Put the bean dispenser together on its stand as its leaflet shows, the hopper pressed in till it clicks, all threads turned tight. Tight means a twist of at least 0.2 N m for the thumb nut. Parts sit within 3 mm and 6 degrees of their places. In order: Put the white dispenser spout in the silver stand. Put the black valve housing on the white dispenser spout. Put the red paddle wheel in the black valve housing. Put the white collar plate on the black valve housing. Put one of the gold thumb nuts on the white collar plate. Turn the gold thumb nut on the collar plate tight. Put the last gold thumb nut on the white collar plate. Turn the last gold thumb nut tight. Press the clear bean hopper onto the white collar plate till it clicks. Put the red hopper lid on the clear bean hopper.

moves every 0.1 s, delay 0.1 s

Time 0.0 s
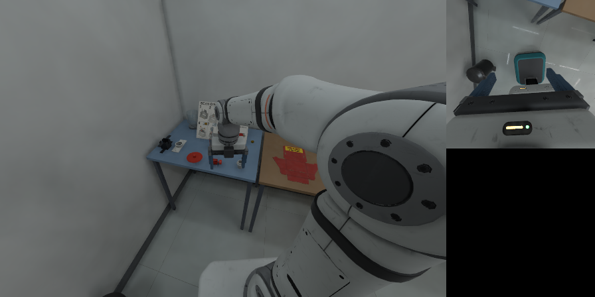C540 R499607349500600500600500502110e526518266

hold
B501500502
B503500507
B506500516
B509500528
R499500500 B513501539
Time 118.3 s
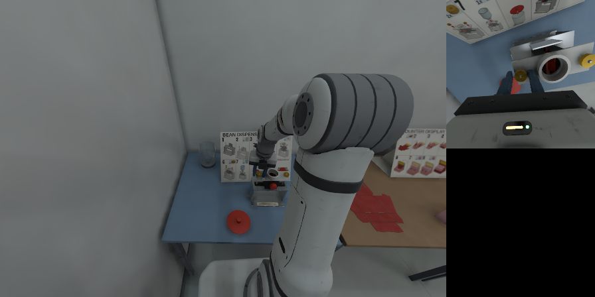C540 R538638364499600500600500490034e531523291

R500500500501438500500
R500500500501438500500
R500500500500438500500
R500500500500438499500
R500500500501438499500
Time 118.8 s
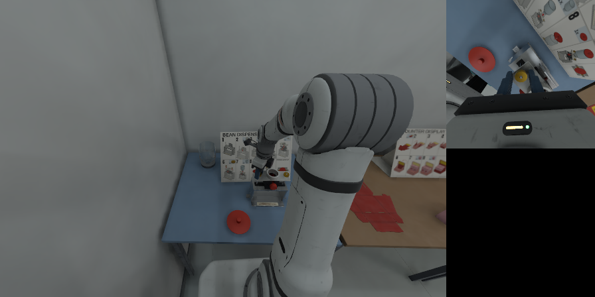C540 R538638364499600499552501585034e531523291

R500500500501439500500
R500500500500440500500
R501500500500447500500
R500500500500456500466
R500500500500472500500
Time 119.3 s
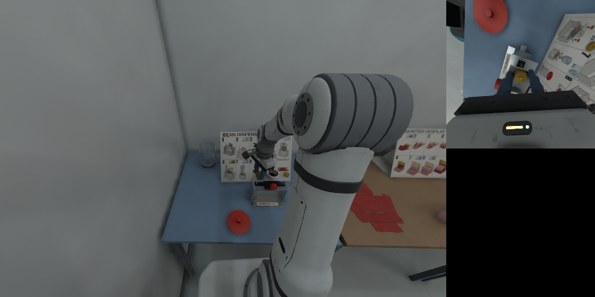C540 R538638364500600500453500589034e531523291

R500500500500486500500
R500500500501495500500
hold
R500500500500500500500
hold
hold
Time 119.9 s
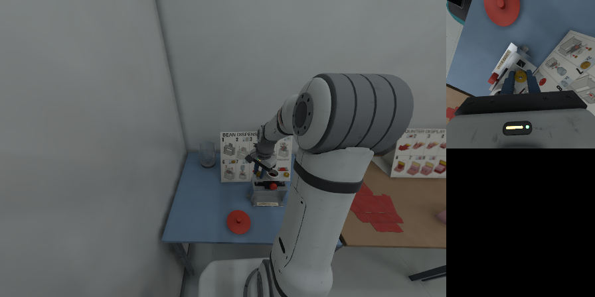C540 R538638364500600500437500577024e531523291

hold
R500500500500525500500
R500500500500550500500
R500500500500561500500
R500500499500561501500
R500500499500561501500
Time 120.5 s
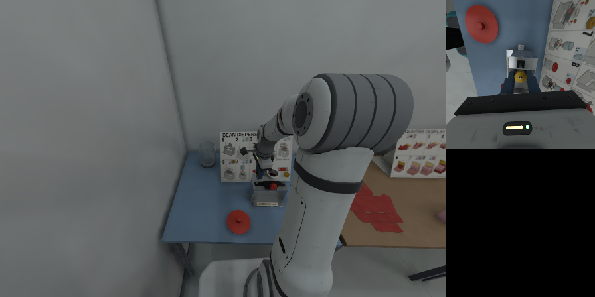C540 R538638364500600500499500600024e530523291

R500500499499562501500
R500500499499562501500
R500500499499562500500
R500500499499562500500
R500500499499562501500
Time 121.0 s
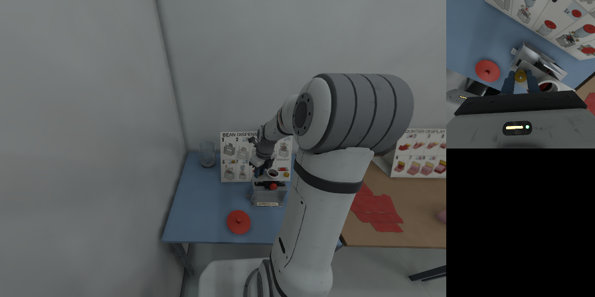C540 R538638364500600500590500545024e530523291

R500500499500562501500
R500500499500562501500
R500500499500562501500
R500500499499561501500
R500500499500562501500
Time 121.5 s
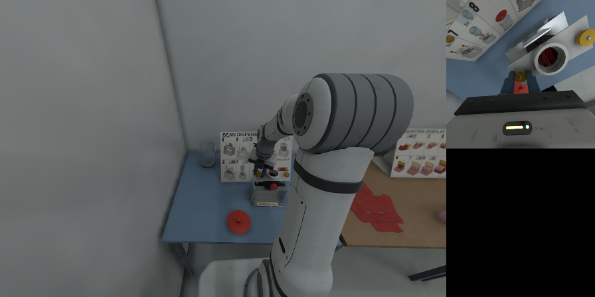C540 R538638364500600500579500439024e531523291

R500500499500562501500
R499500499500562501500
R499500499500560501500
R499500499500551500500
R500500499499540500500
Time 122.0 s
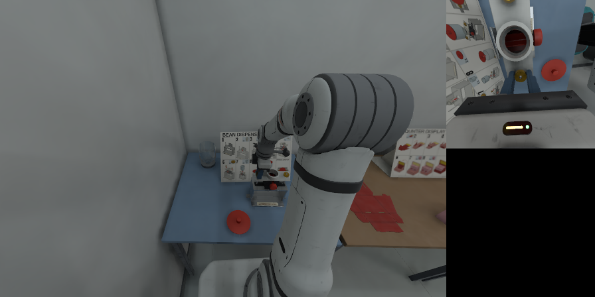C540 R538638364499600500482500402024e531523291

R500500499499530500500
R500500499500523500500
R500500499500513500500
hold
R500500499500502500500
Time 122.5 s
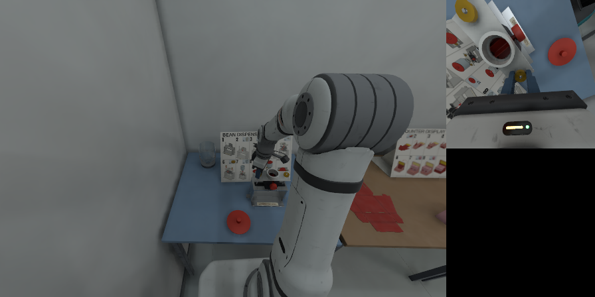C540 R538638364500600500445500417023e531523291

hold
hold
R500500499500510500500
R500500499499520500500
R500500499499525500500
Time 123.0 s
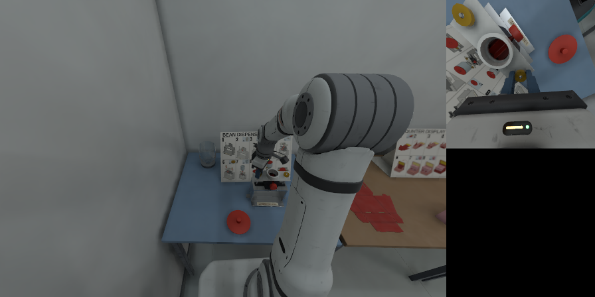C540 R538638364500600500437500422023e531523291

R500500499500525500500
R500500499500522500500
R500500499500517500500
R500500499500510500500
hold
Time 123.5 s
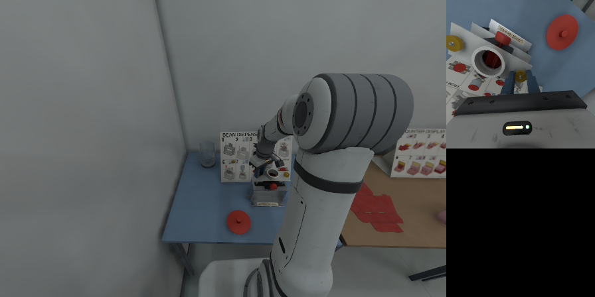C540 R538638364500600500414500448023e531523291

hold
hold
R500500499500501500513
hold
hold
hold
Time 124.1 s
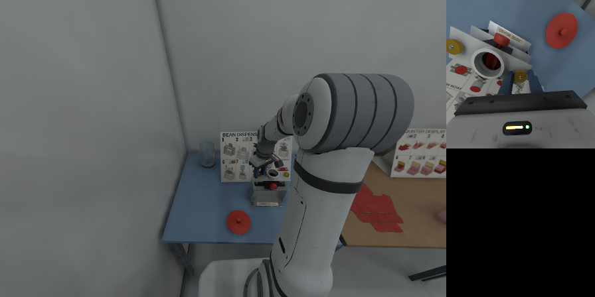C540 R538638364500600500413500451035e531523291

R500498501
R499489501
R496480502500498500533
R481476512500489500500
R464479525500479500500
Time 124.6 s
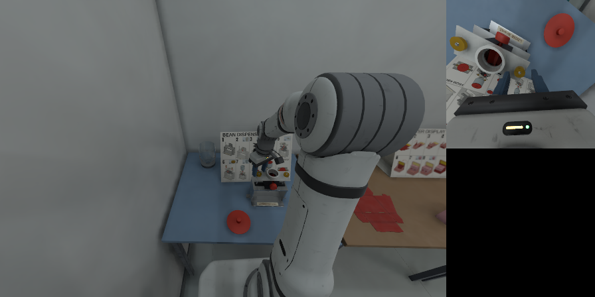C540 R536633365500600500414500449050e530522289

R451485534500473500500
R447490536500471500500
R446493536500471501500
R445494536500471501500
R445494536500472500500
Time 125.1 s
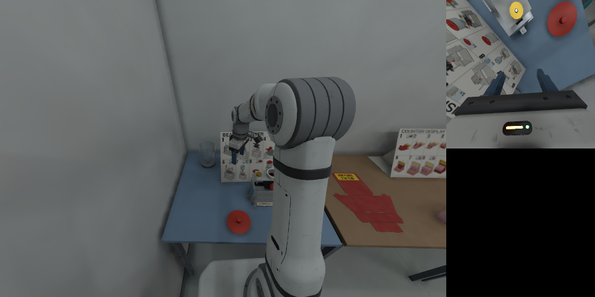C540 R511626383500600500449500414069e523526299

R445495536501473500500
R447499539501477501500
R451504543500481501500
R458511549500487500500
R465517552500492500500
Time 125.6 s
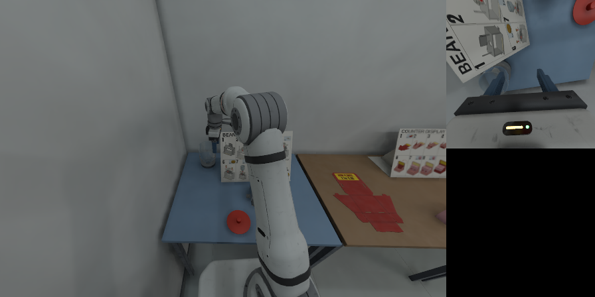C540 R485625405501600499488499401069e511537318

R472521551
R478522547501499501500
R484520535
R490516523
R496511513
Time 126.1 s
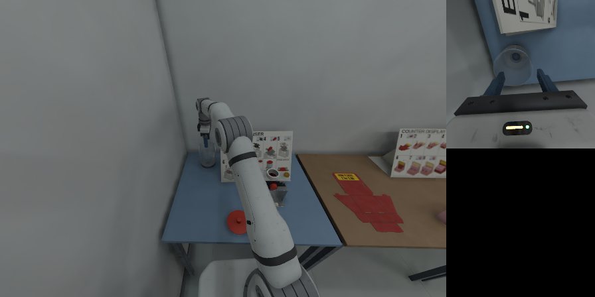C540 R473635427500600499493499400069e501562339

R499508507
R500506502
R500503500
R500502500
hold
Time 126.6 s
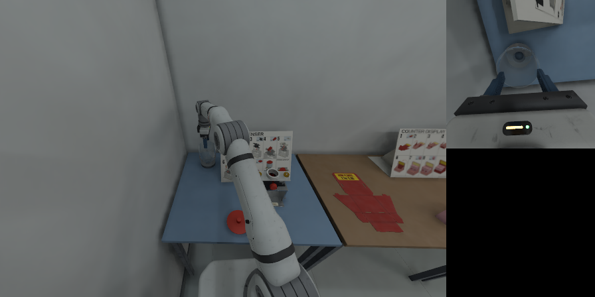C540 R472639430500600500493500400069e500567343

hold
hold
R500513502
R500527505
R500532504
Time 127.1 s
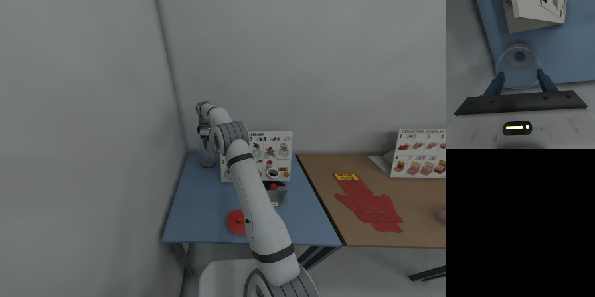C540 R472642431500600500493500400069e500568343

R500526502500500500517
R500514500
R500506500
hold
hold
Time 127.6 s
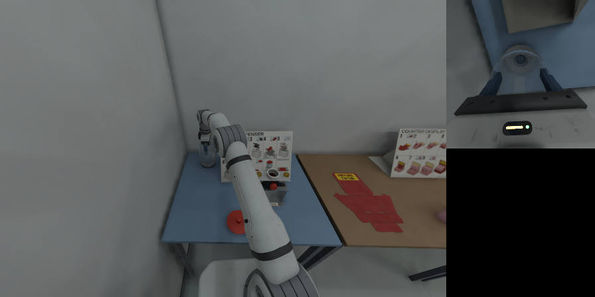C540 R472652432500600500493500400083e499572346

hold
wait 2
R500489499500500500506
R500477497500499500500
R498466486500492500500
R497462472500484500500
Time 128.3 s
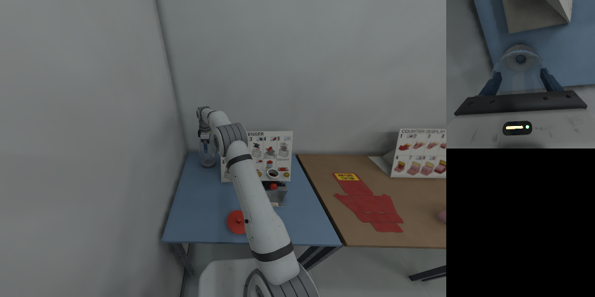C540 R472646431500600500495500400084e500571344

R496461456500476500500
R498462445500470500500
R508462442500466500500
R520462445500465500500
R534463452499466500500
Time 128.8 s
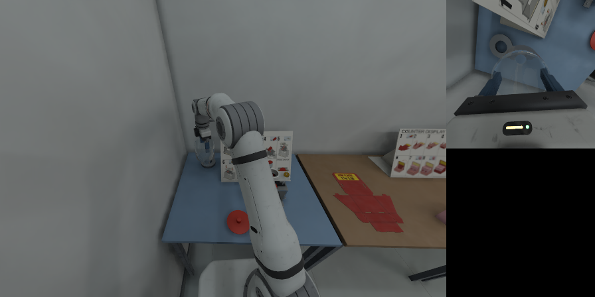C540 R473626406500600501544501410084e503545325

R544465460499468500500
R553468468499470500500
R559469473500472499500
R562471476500474499500
R562473477499476499500
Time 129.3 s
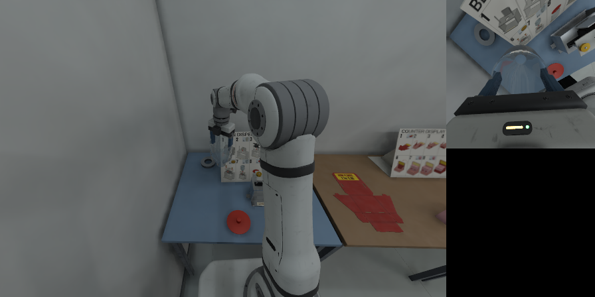C540 R497610387500600501585501447084e517527301

R563475478499478499500
R564477478500479499500
R566480477500481500500
R566484477499484500500
R565490477499488499500
